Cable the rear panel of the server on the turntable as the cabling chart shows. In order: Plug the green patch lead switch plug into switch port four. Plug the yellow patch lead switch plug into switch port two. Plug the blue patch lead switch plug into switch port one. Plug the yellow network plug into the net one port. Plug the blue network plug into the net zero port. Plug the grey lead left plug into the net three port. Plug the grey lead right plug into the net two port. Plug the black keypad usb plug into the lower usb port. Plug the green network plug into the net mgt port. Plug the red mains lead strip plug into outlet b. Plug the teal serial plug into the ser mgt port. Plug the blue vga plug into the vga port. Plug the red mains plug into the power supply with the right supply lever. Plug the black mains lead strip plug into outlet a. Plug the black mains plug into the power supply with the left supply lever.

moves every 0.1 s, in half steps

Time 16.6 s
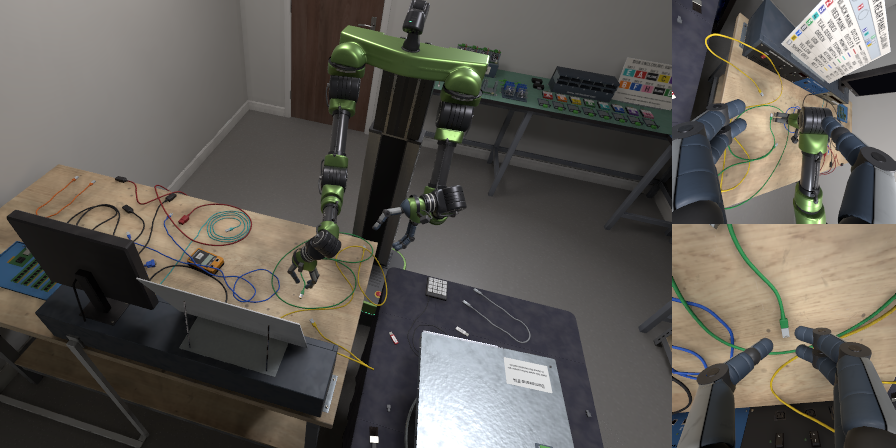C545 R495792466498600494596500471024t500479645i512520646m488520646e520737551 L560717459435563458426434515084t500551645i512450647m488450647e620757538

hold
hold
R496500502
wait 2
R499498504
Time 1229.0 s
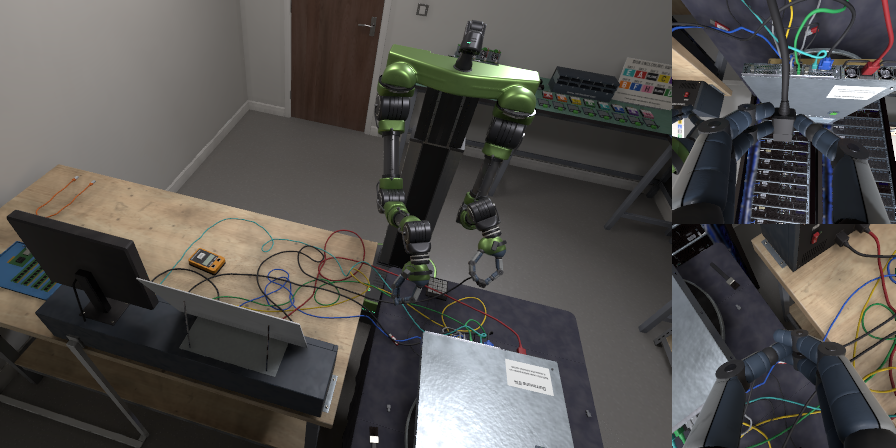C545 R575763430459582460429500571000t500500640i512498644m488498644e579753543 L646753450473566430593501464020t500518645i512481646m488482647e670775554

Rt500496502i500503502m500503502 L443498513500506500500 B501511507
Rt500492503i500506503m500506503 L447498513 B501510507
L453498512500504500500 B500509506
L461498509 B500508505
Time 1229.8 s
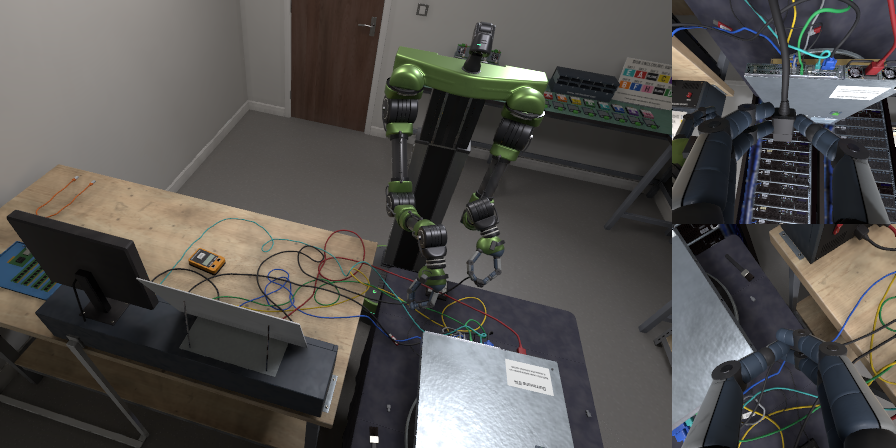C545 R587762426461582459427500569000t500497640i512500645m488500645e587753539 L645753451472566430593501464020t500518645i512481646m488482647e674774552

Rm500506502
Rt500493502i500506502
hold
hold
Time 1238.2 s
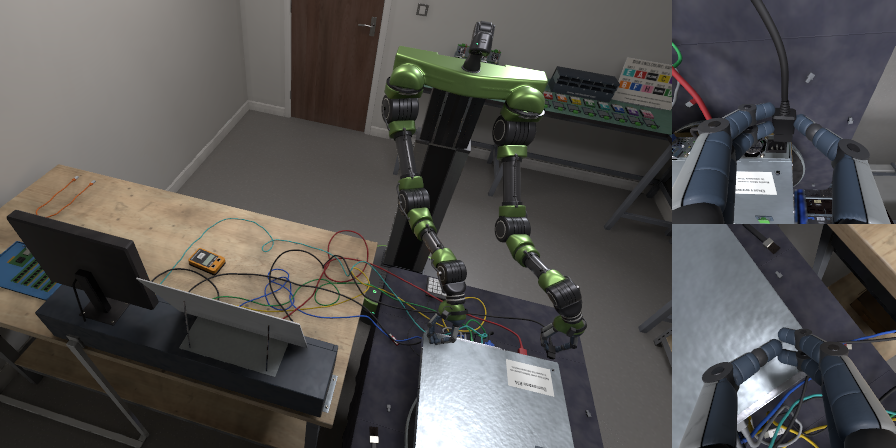C545 R608788411461581457427501568000t500492640i512500645m488499640e597742531 L712792412493599485593501463019t500519645i512482646m488483646e692752511

Rt500529480i500475484m500484494
Rt500521486i500483489m500487496
Rt500513493i500490494m500492500
Rt500505498i500495498m500497503
Rt500500501i500500501m500502505
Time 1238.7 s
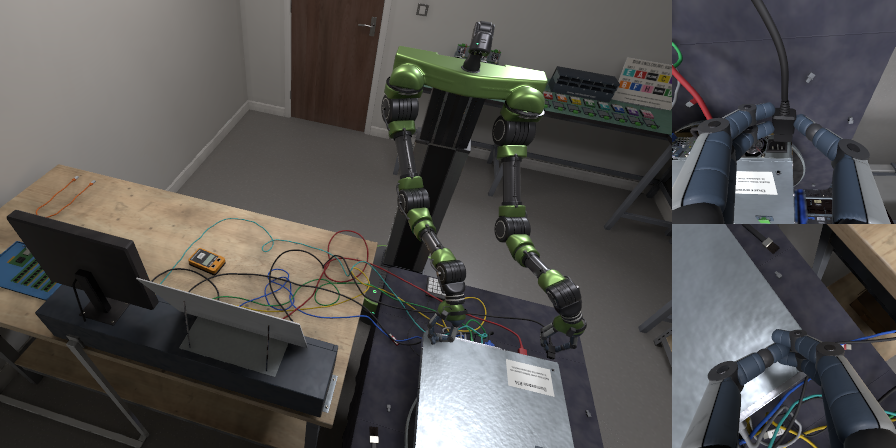C545 R607788411461581457427501568000t500497638i512496643m488499639e596742531 L711792412493599485593501463019t500519645i512482646m488483646e692752511

Rt500495502i500504502m500506507
Rt500491504i500508503m500509509 Lt500473487i500523490m500523490
Lt500475489i500521491m500521491
Rm500509508 Lt500472486i500524489m500524489
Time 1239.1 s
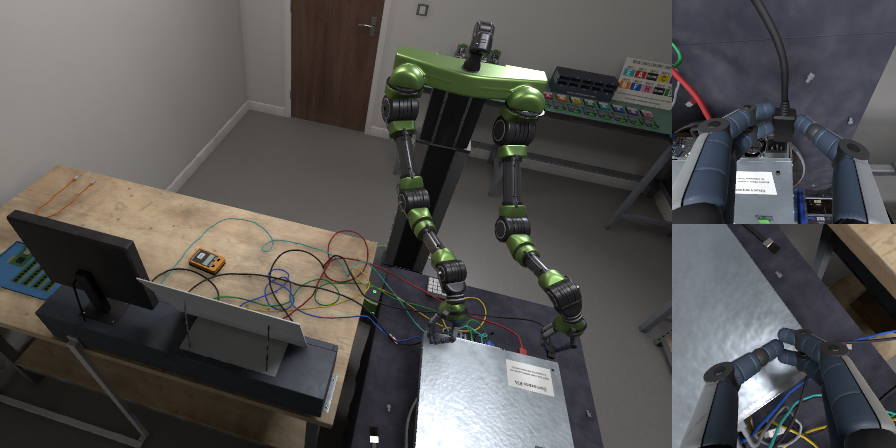C545 R608788411461581457427501568000t500490641i512503646m488499640e597742531 L712792412493599485593501463019t500519645i512482646m488483646e692752511

Ri500502501 Lt500469484i500526488m500526488
Rt500508496i500493497m500502505
Rt500522488i500482490m500491499
Rt500530480i500475484m500484493
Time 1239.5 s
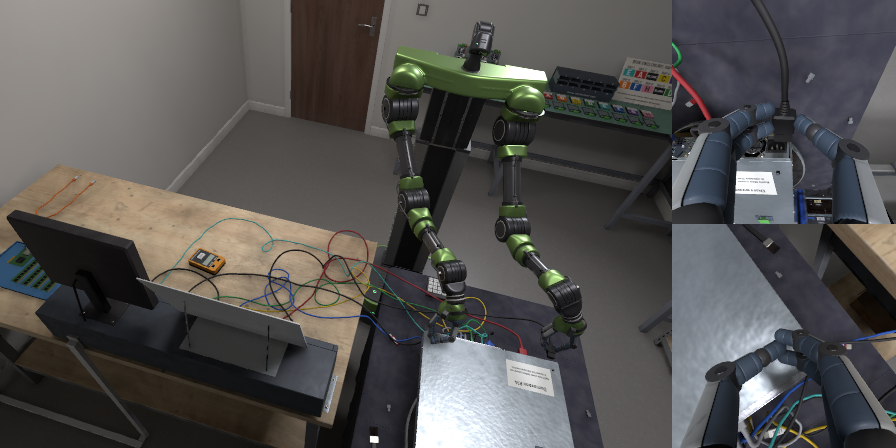C545 R608788411461581457427501568000t500495639i512498643m488499639e597742531 L712792412493599485593501463019t500519645i512482646m488483646e692752511

Rt500522486i500482489m500487496
Rt500513492i500489494m500492499
Rt500505497i500495497m500498503
Rt500499500i500499500m500502505
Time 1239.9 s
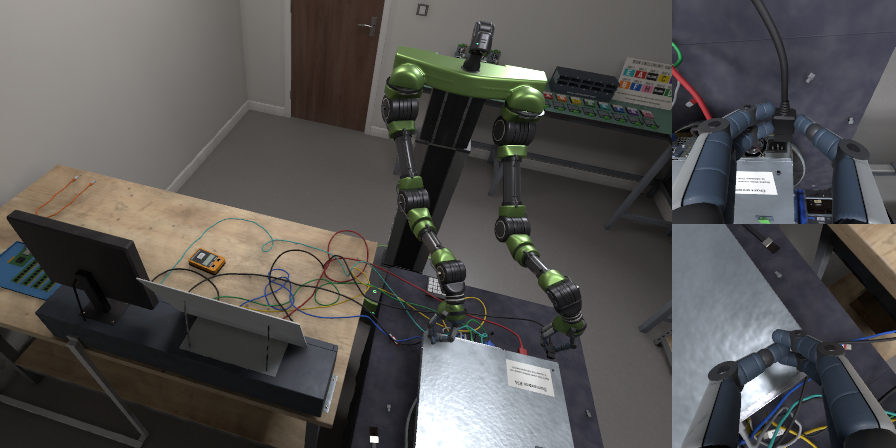C545 R607788411461581457427501568000t500497638i512496643m488499638e596742531 L711792412493599485593501463019t500519645i512482646m488483646e692752511

Rt500495502i500504502m500506507
Rt500491505i500508504m500509509 Lt500472486i500524489m500524489
Lt500469484i500526488m500526488
hold
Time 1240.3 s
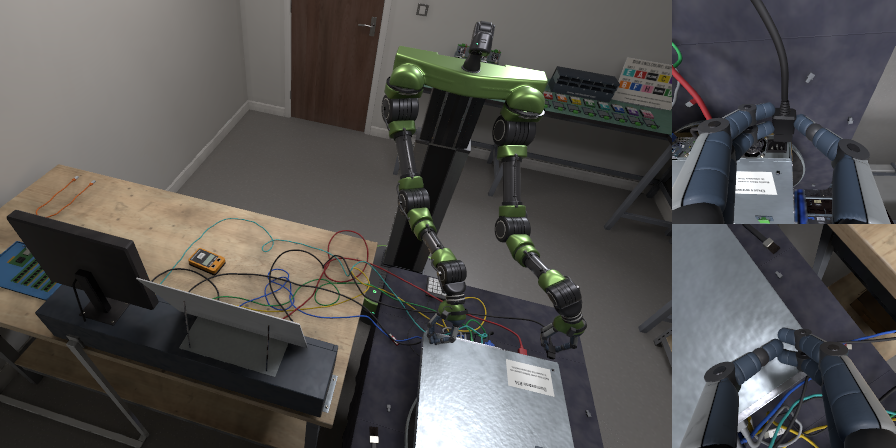C545 R608788411461581457427501568000t500489642i512503646m488499640e597742531 L712792412493599485593501463019t500519645i512482646m488483646e692752511

Rt500497501m500509508
Rt500508497i500495497m500503505 Lt500472486i500524489m500524489
Rt500522489i500484491m500492500 Lt500477490i500520492m500519492
Rt500530480i500475484m500484494 Lt500478491i500519493
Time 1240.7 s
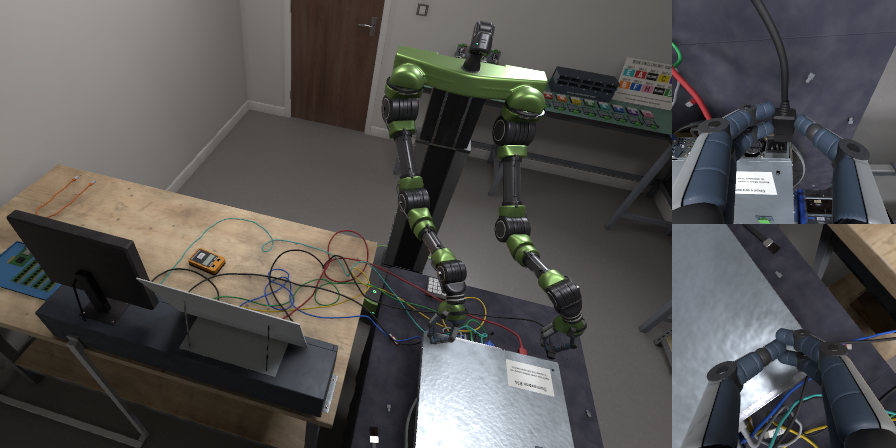C545 R608788411461581457427501568000t500495640i512499644m488499639e597742531 L712792412493599485593501463020t500519645i512482646m488483646e692752511

Rt500524484i500480488m500486495 Lt500476490i500520492m500520492
Rt500515490i500487492m500490498 Lt500473487i500523490m500522490
Rt500508495i500493496m500496502 Lt500470485i500525489m500525489
Rt500502499i500498499m500500505 Lt500469483i500526487m500526488
Rt500497502i500503502m500505507
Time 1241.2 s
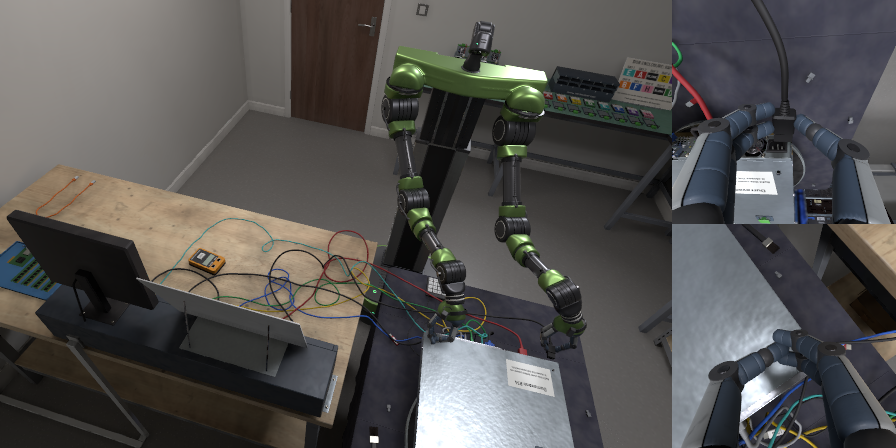C545 R607788411461581457427501568000t500496639i512497643m488499638e596742531 L711792412493599485593501463019t500519645i512482646m488483646e692752511

Rt500492504i500507504m500509509 Lt500469484
Ri500507503m500510508
hold
Ri500502501m500509508
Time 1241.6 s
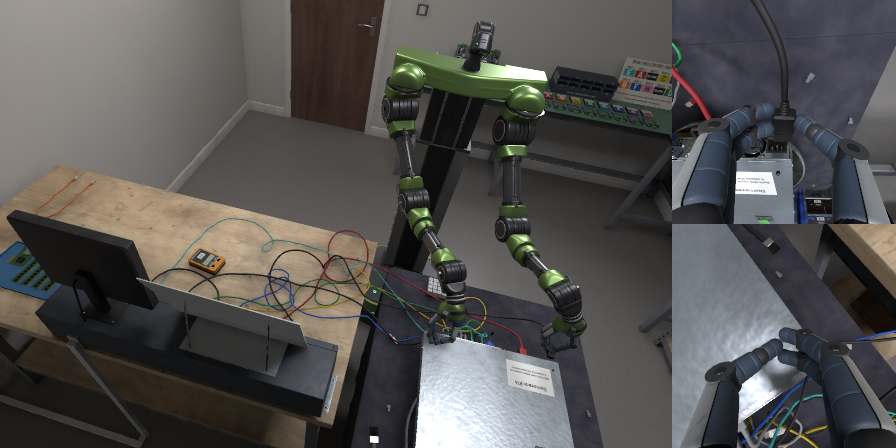C545 R608788411461581457427501568000t500489643i512504647m488500639e597742531 L712792412493599485593501463019t500519645i512482646m488483646e692752511

Rt500506497i500494497m500504505 Lt500472486i500524489m500524489
Rt500520489i500483491m500493500 Lt500469484i500526488m500526488
Rt500529479i500475484m500484494
Rt500523484i500481488m500487496 Lt500472486i500524489m500524489
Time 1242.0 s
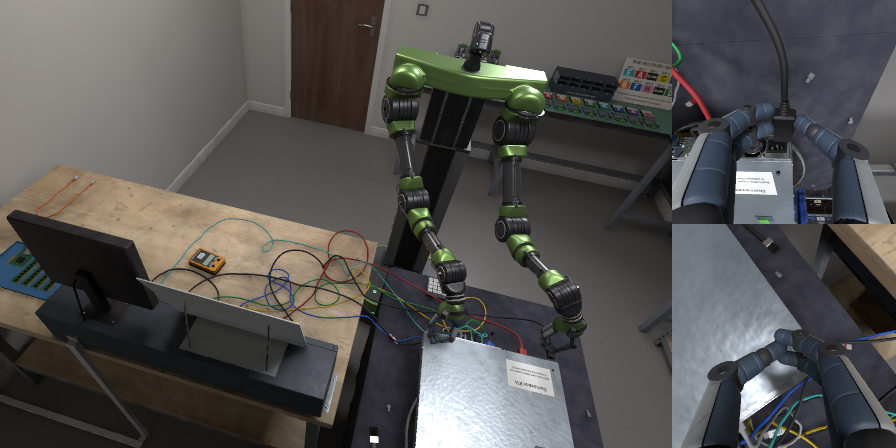C545 R607788411461581457427501568000t500497639i512497643m488499638e596742531 L712792412493599485593501463019t500519645i512482646m488483646e692752511

Rt500514491i500488493m500492500 Lt500469484i500526488m500526488
Rt500507496i500494497m500497503
Rt500502499i500498499m500501505
Rt500497502i500503502m500506508
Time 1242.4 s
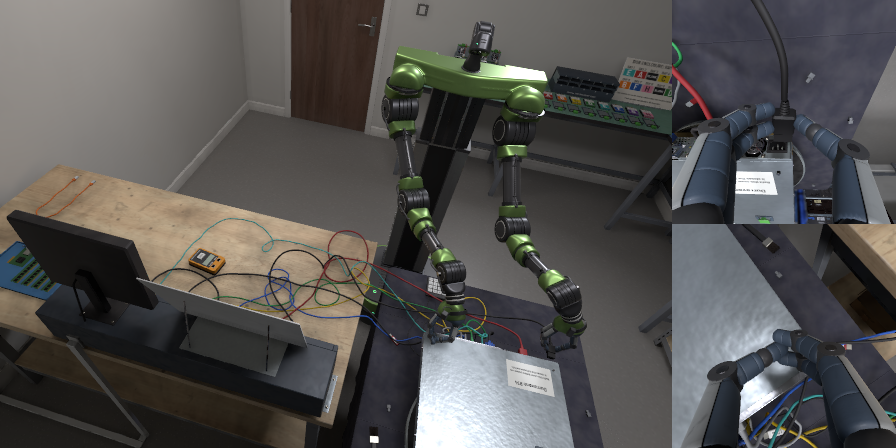C545 R607788411461581457427501568000t500495639i512497643m488499638e596743531 L712792412493599485593501463019t500519645i512482646m488483646e692752511

Rt500492504i500508503m500510509
Ri500507503
hold
Ri500502501
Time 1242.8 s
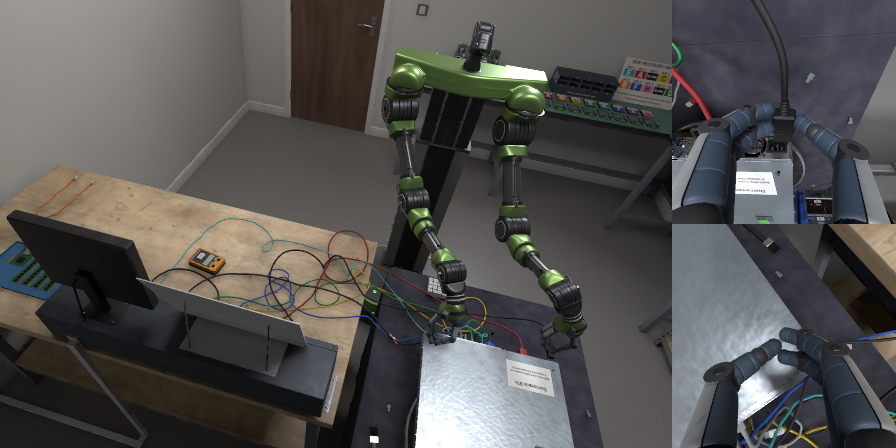C545 R608788411461581457427501568000t500488643i512504646m488500639e597742531 L712792412493599485593501463019t500519645i512482646m488483646e692752511

Rt500513494i500490495m500499504 Lt500471486i500525489m500524489
Rt500526485i500480488m500489498 Lt500477490i500520492m500520492
Rt500529481i500476485m500484495 Lt500478491i500519492m500519492
Rt500520488i500484491m500489498
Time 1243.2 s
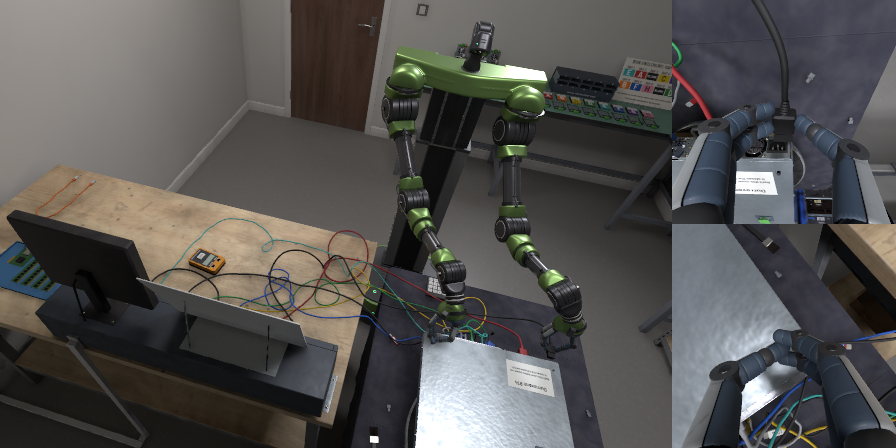C545 R607788411461581457427501568000t500498638i512497643m488498638e596742531 L711792412493599485593501463020t500519645i512482646m488483646e692752511

Rt500511493i500491495m500494501 Lt500475489i500521491m500521491
Rt500505498i500496498m500499504 Lt500472486i500523489m500523490
Rt500499500i500501500m500503506 Lt500470485i500525489m500524489
Rt500494503i500505503m500508508 Lt500476490i500520492m500520492
Rt500492504i500507503m500510509
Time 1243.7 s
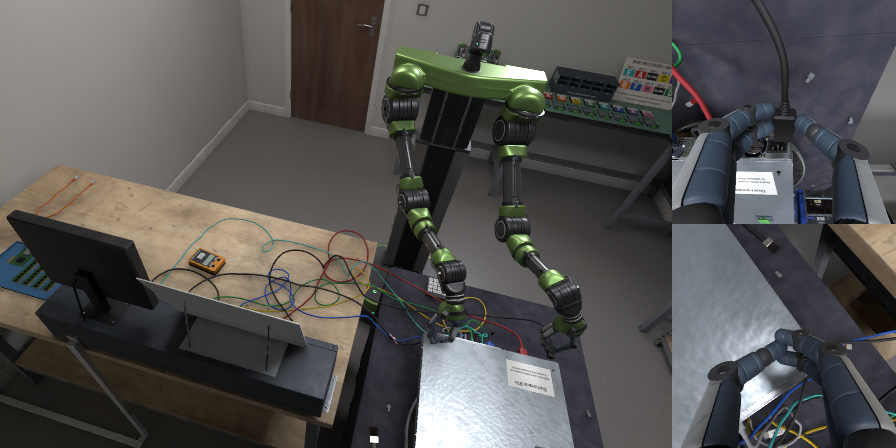C545 R608788411461581457427501568000t500494640i512500645m488499638e596742531 L712792412493599485593501463020t500519645i512482646m488483646e692752511

Rt500493503 Lt500473487i500523490m500522490
hold
Ri500501500 Lt500477490i500519492m500518492
Rt500510495i500491496m500501505 Lm500518493
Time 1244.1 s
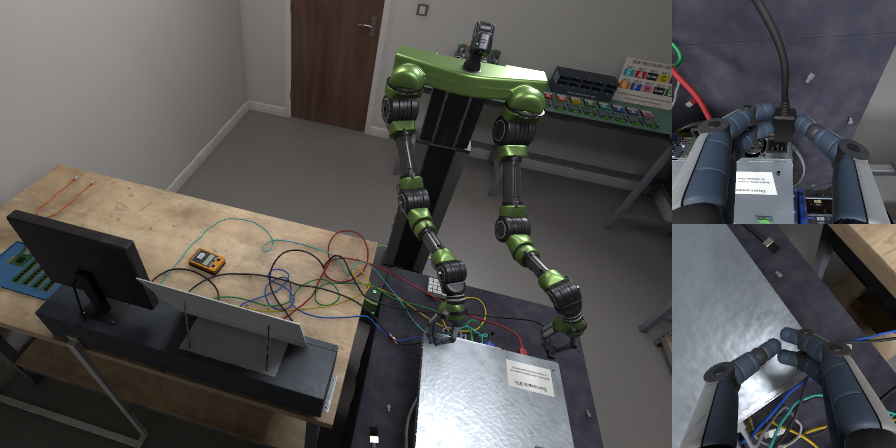C545 R608788411461581457427501568000t500488643i512505646m488499639e597742531 L712792412493599485593501463020t500519645i512482646m488483646e692752511

Rt500524486i500480489m500491499 Lt500476489i500520491m500520492
Rt500529479i500475484m500485494 Lt500473487i500523490m500522491
Rt500521486i500483489m500488497 Lt500470484i500525488m500524489
Rt500513492i500490494m500493500 Lt500474488i500521491m500521491
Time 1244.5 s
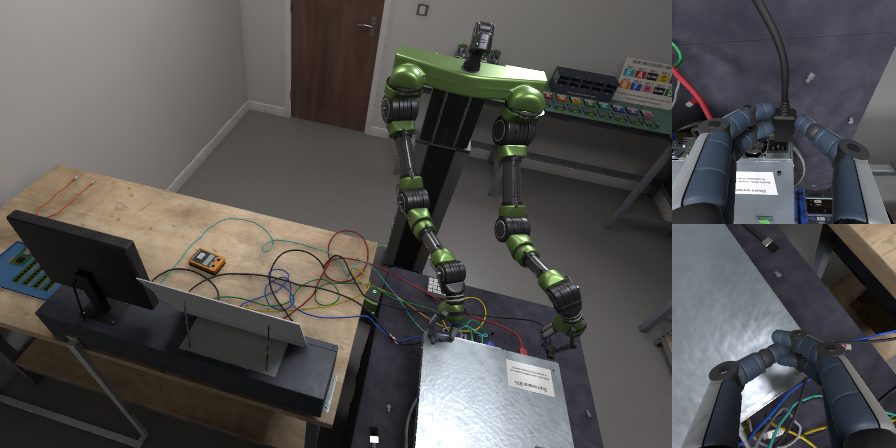C545 R607788411461582457427501568000t500498638i512496642m488498637e596743531 L711792412493599485593501463019t500519645i512482646m488483646e692752511

Rt500506497i500496498m500499504
Rt500500501i500500501m500503506 Lt500472486i500524489m500523490
Rt500495503i500504503m500507509 Lt500469484i500526488m500526489
Rt500492504i500507503m500510509
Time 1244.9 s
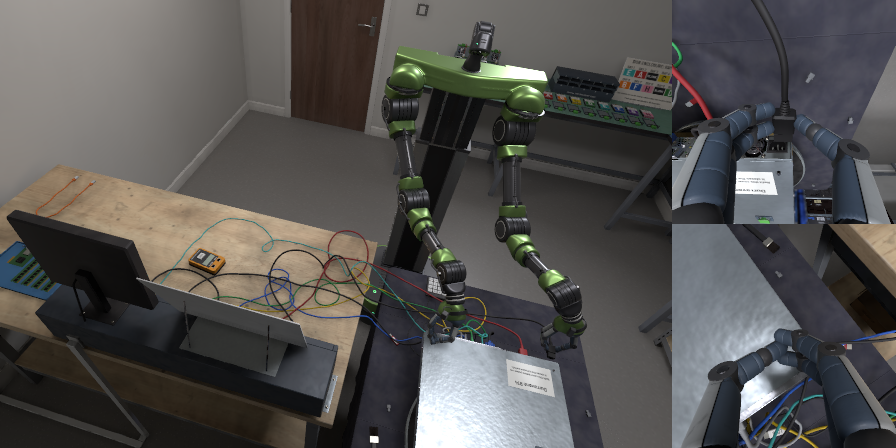C545 R608788411461581457427501568000t500494640i512499644m488499638e596743531 L712792412493599485593501463019t500519645i512482646m488483646e692752511

hold
Ri500506502 Lm500526488
Ri500502501 Lt500470485m500525489
Rt500508496i500493497m500502505 Lt500475489i500521491m500520491
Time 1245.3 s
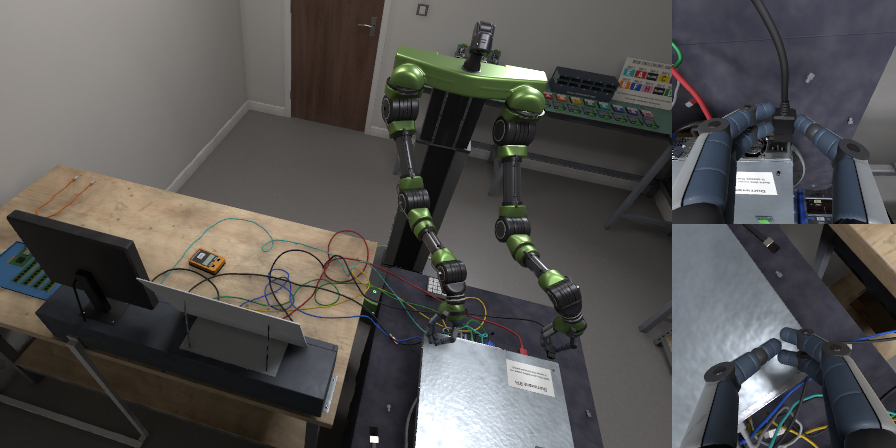C545 R608788411461581457427501568000t500489643i512504646m488499638e597742531 L712792412493599485593501463019t500519645i512482646m488483646e692752511

Rt500522487i500482490m500492500 Lt500476490i500520492m500520492
Rt500529479i500475484m500485494 Lt500473487i500523490m500522490
Rt500522485i500482489m500488497 Lt500470485i500525489m500525489
Rt500513492i500489494m500493501 Lt500468483i500526488m500526488
Rt500506497i500495497m500498504
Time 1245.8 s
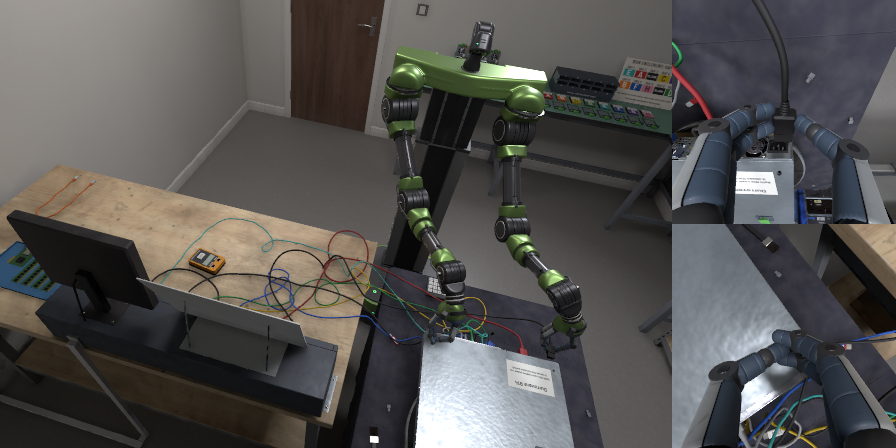C545 R607788411461582457427501568000t500497638i512496643m488498637e596743531 L711792412493599485593501463019t500519645i512482646m488483646e692752511

Rt500501500i500499500m500503506
Rt500496502i500504502m500507508 Lt500472487i500523490m500523490
Rt500492504i500507503m500510509 Lt500475488i500521491m500521491
Ri500507503m500510509 Lt500473487i500523490m500522490
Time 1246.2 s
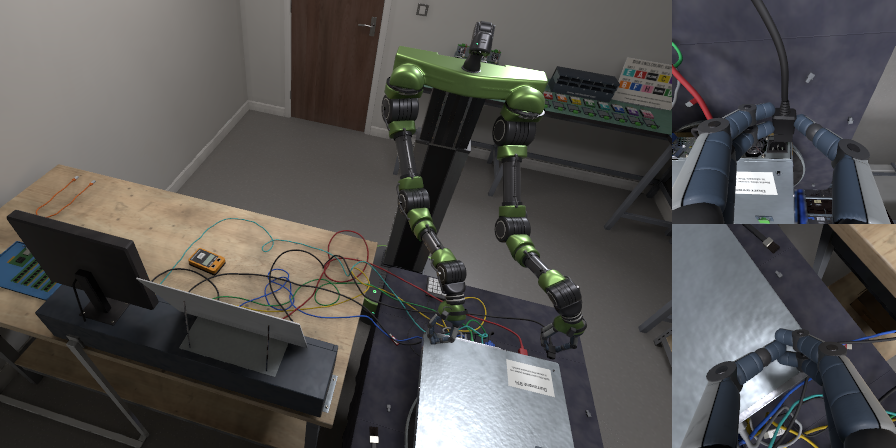C545 R608788411461581457427501568000t500492641i512501645m488499638e596743531 L712792412493599485593501463019t500519645i512482646m488483646e692752511

hold
Ri500502501 Lt500478490i500519492m500518492
Rt500510495i500491496m500502505 Lm500518493
Rt500524486i500481489m500491500
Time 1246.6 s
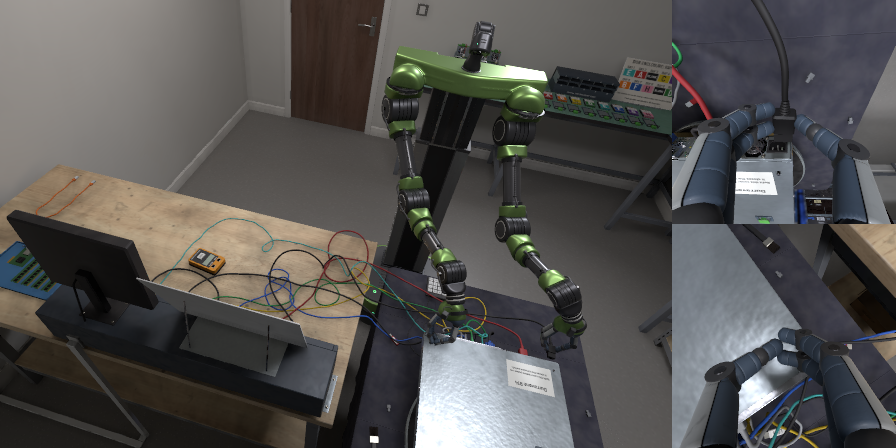C545 R608788411461581457427501568000t500492641i512500645m488499638e597742531 L712792412493599485593501463020t500519645i512482646m488483646e692752511

Rt500529479i500476484m500485495 Lt500476489i500520491m500520492
Rt500521486i500483489m500489498 Lt500473487i500522490m500522491
Rt500512493i500490494m500494501 Lt500470485i500525489m500524489
Rt500505498i500495498m500499504 Lt500468483i500526488m500526488
Rt500500501i500500501m500503506
Rt500495502i500504502m500507508 Lt500472486i500523489m500523490
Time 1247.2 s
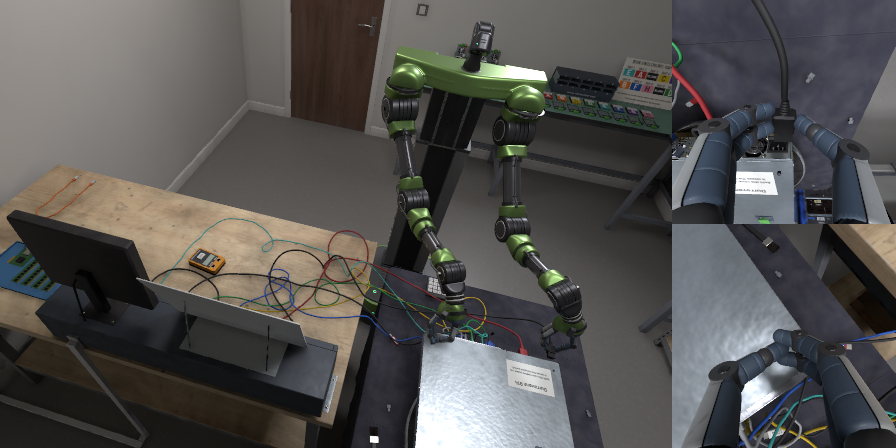C545 R607788411461582457427501568000t500496639i512498644m488498637e596743531 L712792412493599485593501463019t500519645i512482646m488483646e692752511

Rt500492504i500507503m500510509 Lt500476489i500520491m500520492
Rm500510509 Lt500474488i500522491m500522491
Lt500470485i500524489m500524489
Lt500473487i500522490m500522491
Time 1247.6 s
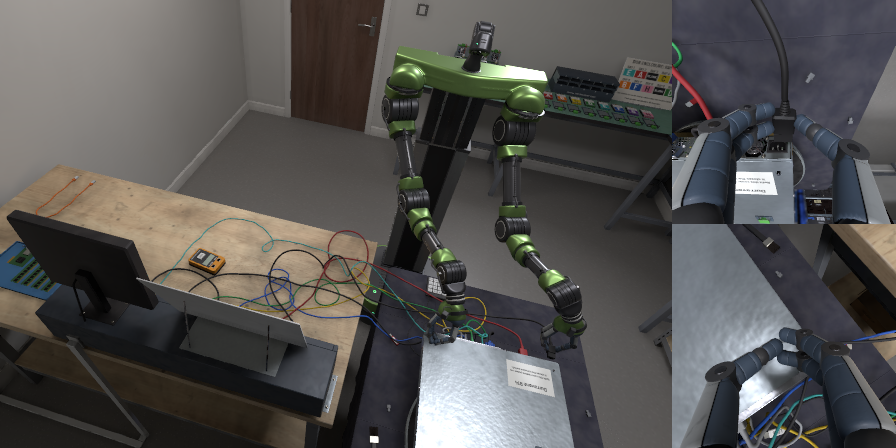C545 R608788411461581457427501568000t500489643i512504646m488499638e597742531 L712792412493599485593501463019t500519645i512482646m488483646e692752511

Rt500501500i500499500m500508508 Lt500478491i500519493m500518493
Rt500515492i500488493m500498503
R499534504t500527483i500478487m500488498 L495502495500500498500
R498536502t500529480i500477485m500483495 L489504489500500496500t500476489i500520491m500519492
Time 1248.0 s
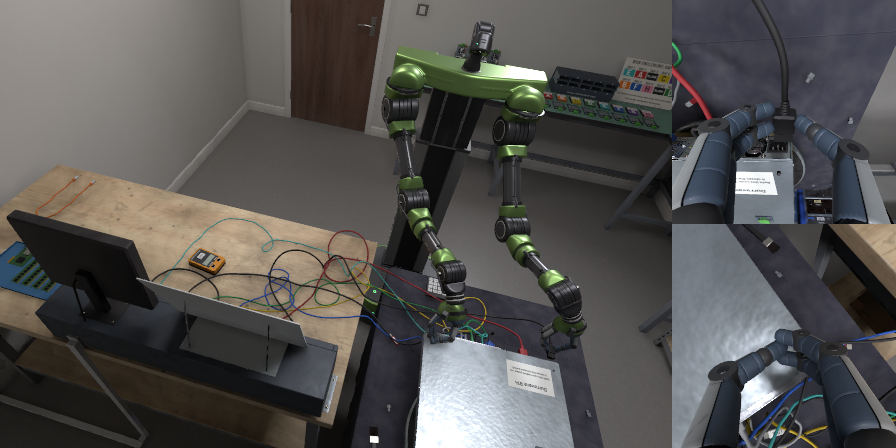C545 R607788411461581457427501568000t500497639i512498643m488498637e597742531 L711792411493599485593501463020t500519645i512482646m488483646e692752511

R498538502t500526483 L484504484t500472487i500523490m500522491
R498540502t500523485i500481488 L484506484501500496500t500468483i500526487m500526488
Rt500521487i500482489m500484496 Lt500469484i500525488m500525489
Rt500521486 Lt500472487i500523490m500522491
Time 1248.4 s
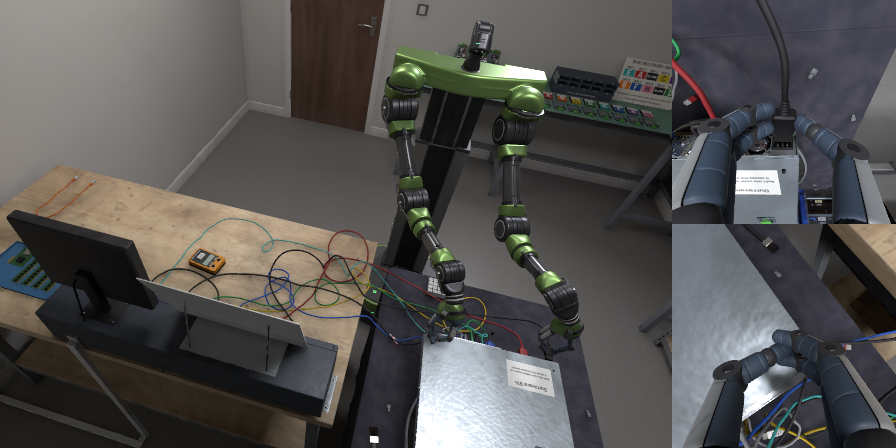C545 R607788411462581457426501568000t500501638i512497642m488497637e596742531 L709792410495599485593499463019t500519645i512482645m488483646e691750509

R500504496500500500500t500521486 L502504498t500474488i500521491m500521491
L502502498
hold
Rt500520485i500482488
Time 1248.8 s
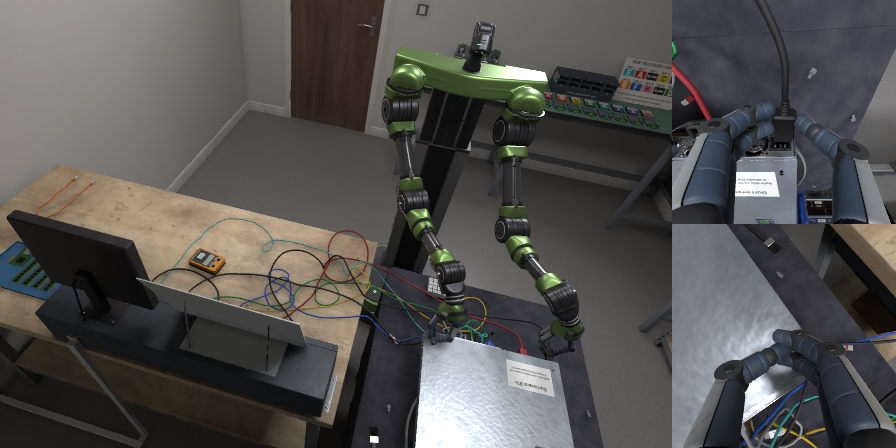C545 R607788410462582456426502567000t500501639i512497643m488494639e596743531 L710793409495599486593500463019t500519645i512482645m488483646e691750509

Rm500487494
R501508506t500518487i500484490m500489495 Lt500473487i500522491m500522491
Rt500513490i500488493m500493497 Lt500476489i500520492m500519492
Rt500508494i500493496m500498500
Rt500503498i500498499m500502503
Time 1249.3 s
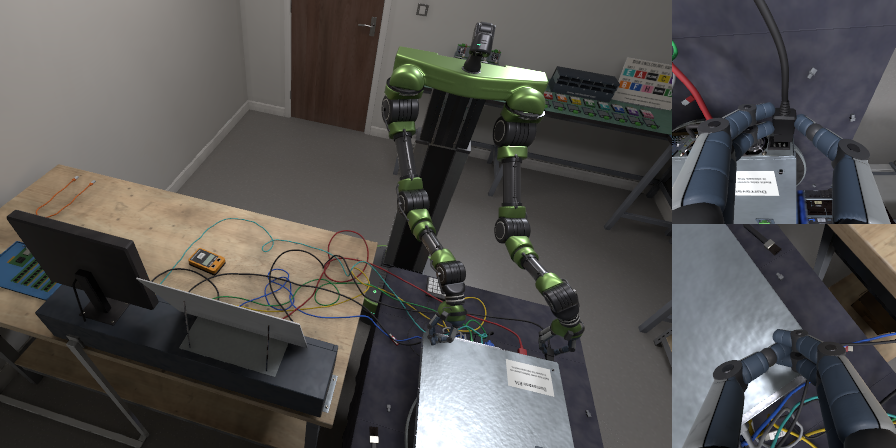C545 R607788410462581456426502568000t500500639i512497643m488494639e596743531 L710792409495599486593500463020t500519645i512482646m488483646e691751509

Rt500498501i500502501m500507505
Rt500492504i500507504m500511507
R499518506t500491503i500507503m500512507 Lt500477490i500519492m500518493
R497538510504502501500t500492503i500506503m500513507 L494498503
R498554512506504501500i500506502 L490498501500500498500t500474488i500521491m500521492
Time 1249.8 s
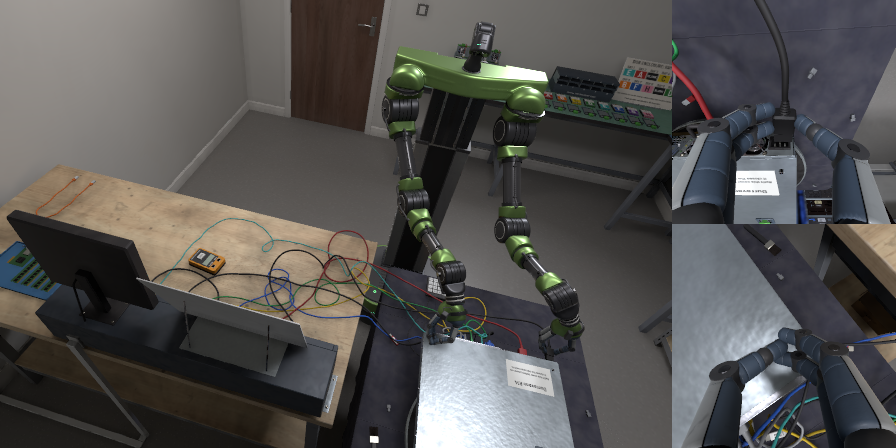C545 R607788410461581456427502568000t500495641i512504647m488494639e596743531 L709792409495599485593499463020t500519645i512482646m488483646e691751509

R498556512 L490498497t500477490i500519492m500518493
R499554512i500501500 L489502493
Ri500499500
R497550508506500503500
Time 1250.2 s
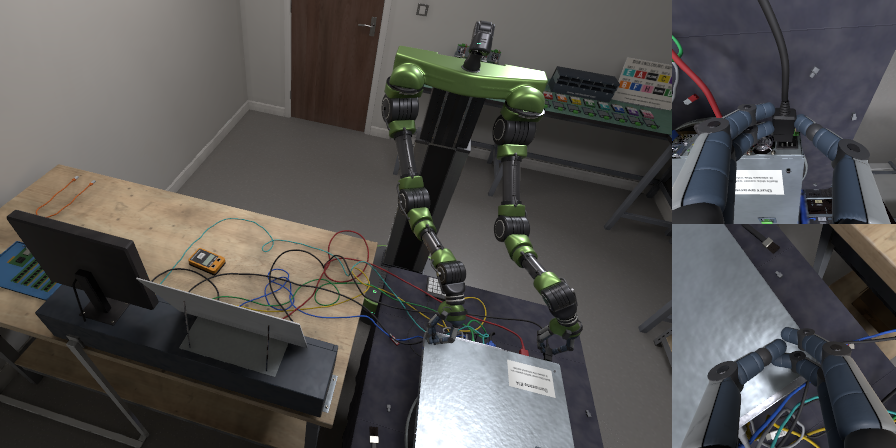C545 R608789411462581456427503569000t500494641i512505647m488492636e597742531 L708792409495599485593499463020t500519645i512482646m488483646e690750508

Rt500505498i500490495m500508507
Rt500517490i500481489m500498502
Rt500526483i500474484m500491498
Rt500523485i500478486m500491499
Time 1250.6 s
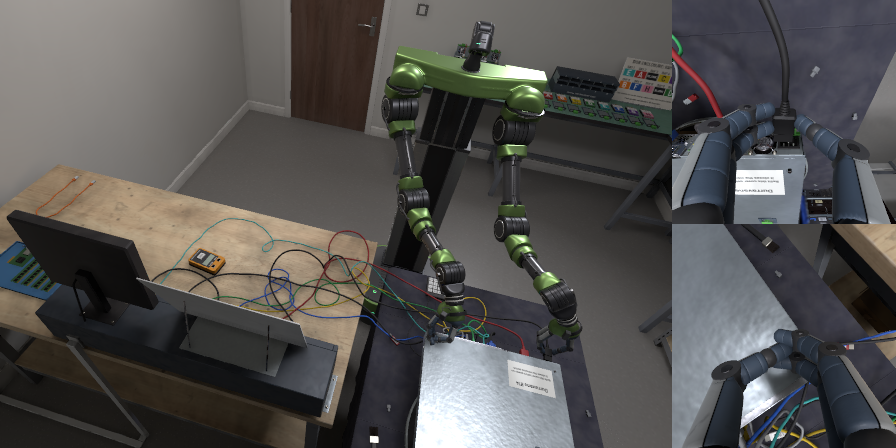C545 R607789411462581456427502569000t500502637i512497643m488490633e596742531 L708792409495599485593499463020t500519645i512482646m488483646e690750508

Rt500520488m500492501
hold
Rt500518489m500493502
hold
Rt500518488 L500504496
Rm500492501
Rt500519488i500481488
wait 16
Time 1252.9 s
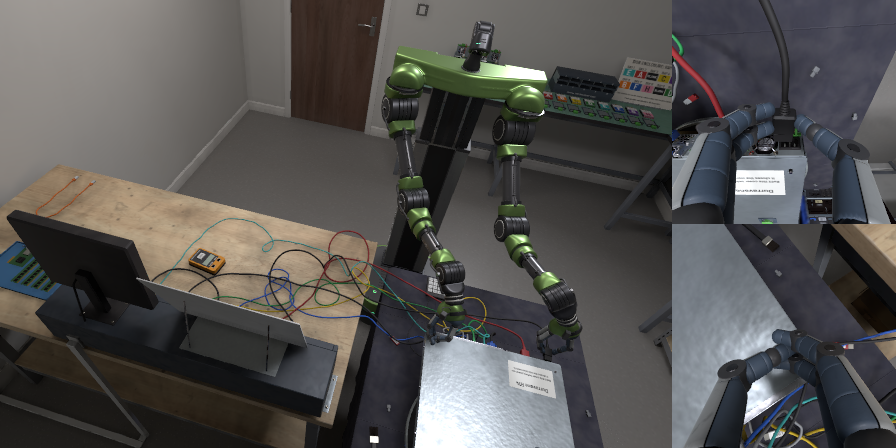C545 R607789411462582456427502568000t500505637i512496642m488489633e596743531 L708792409495599485593499463020t500519645i512482646m488483646e690750508

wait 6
Rm500492501
hold
L501504494
L503506492502500498500
L506506487502502498500
